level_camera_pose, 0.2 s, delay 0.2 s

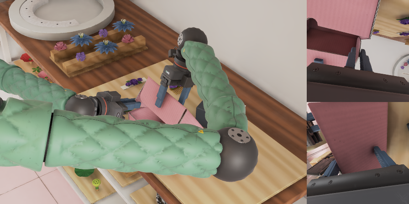R 52 962 1234, -31 93 -21, 76 37 53, 85. L -61 997 1275, 76 33 56, -59 1 81, 13. Base. Camera 1945, 0 61 79, 100 0 0
R513740558469593479576537553085 L485749569576533556441501581013 B500500500

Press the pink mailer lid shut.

R511743557481597487580523556084 L473748571570560538458491590013
